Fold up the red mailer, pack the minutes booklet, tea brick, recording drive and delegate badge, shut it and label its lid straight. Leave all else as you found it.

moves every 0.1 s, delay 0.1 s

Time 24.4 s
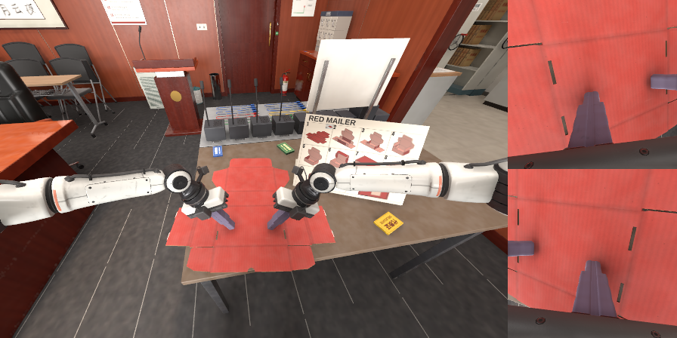C542 R511637322456590501590544500000e602549287 L479637323544590501590456500000e392553280 E496542

hold
R500505499 L497494502499500501500e500494501
R500508499 L490486507499500503500e498487501
R500510499 L474485509500499508500e497482501
R500512499 L459491506500499515500
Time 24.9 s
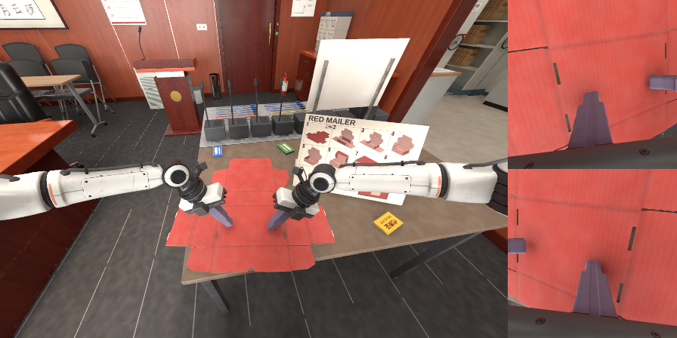C542 R511638322456590501590544500000e602549288 L475634325540591500591460500000e391550281 E496542

L451496505500500519500
R500512499 L449501507499500520500
L452503518499500517500
L459505530499500514500e515494511
L470506539499500511500e522499515
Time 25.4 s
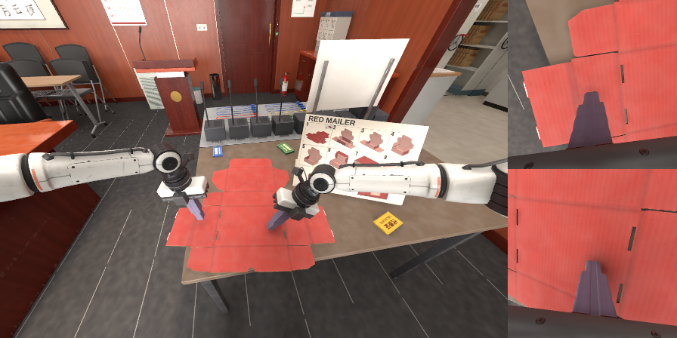C542 R511638323456590501590544500000e602550288 L449633331509600501600491501000e391542281 E496542

Re498505501 L480506544500500507500e528505518
L492506540500500504500
L500506533
L503512518
L503515507
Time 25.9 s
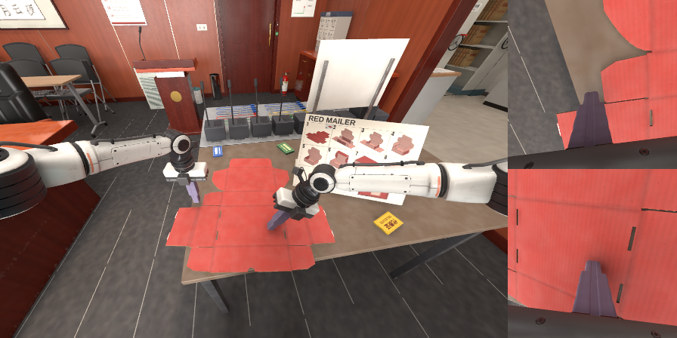C542 R511638322456590501590544500000e601549288 L442636351500600500600500501000e405545289 E496542

L503511502
L506504502
L508501501
L508500501500500499500
L507499501500501492500
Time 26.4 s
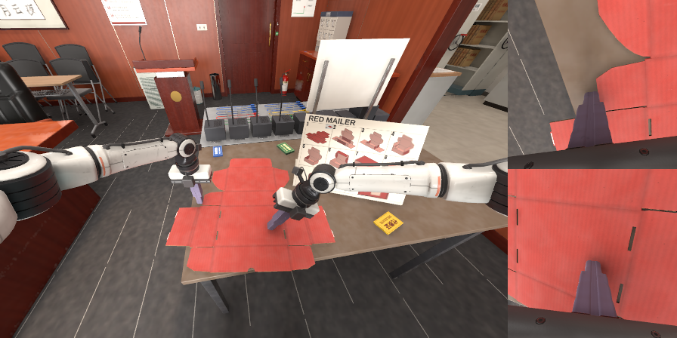C542 R511638322456590501590544500000e602549288 L444639351499600500600501501000e409548290 E496542

L507499500500501485500
L508498500500500479500
L509497500500500476500
L511494500500500476500e481513487
L514490500500501479500e487509489
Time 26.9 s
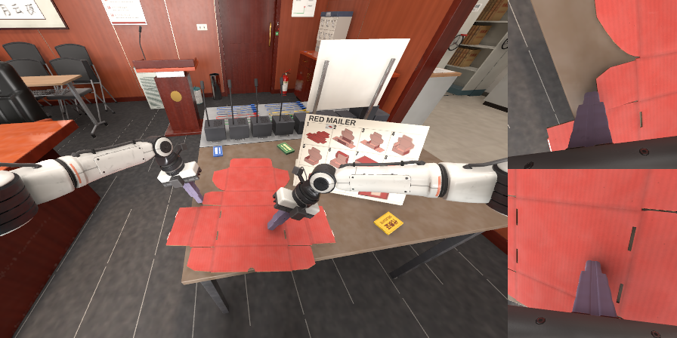C542 R512638322456590501590544500000e602549288 L445638352530595501595470501000e399552285 E496542

L519485500500501488500
L524482499500501498500
L531482499499501506500
L537487498499501510500
L541497498498501511500
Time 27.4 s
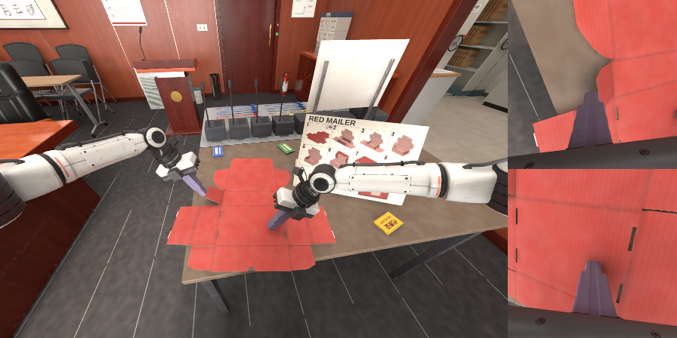C542 R512638323456590501590544499000e602549288 L452627353536593502593464501000e397550285 E496542

L540508497498501510500
L532509502e525498511
L528509502500500498500e517503506
L530510502500500492500e511510503
L532510501500500489500
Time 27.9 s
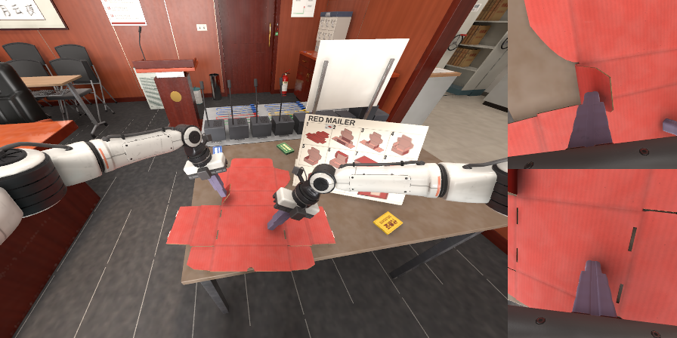C542 R511638323456590501590544500000e602549288 L471630351528596501596472501000e410547291 E496542

L524512501500500489500
L513515501500500491500
L504511502500500495500
L500502502
L498490501500500504500
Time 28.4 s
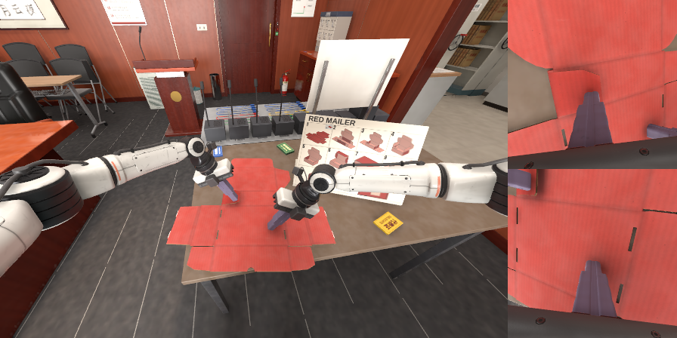C542 R512638322456590501590544500000e602549288 L480635351542591500591458501000e412555290 E496542

L496479501500500509500
L496469501500500510500
L494465501500500510500e505470505
L493469501499500510500e508471504
L493477501499500508500
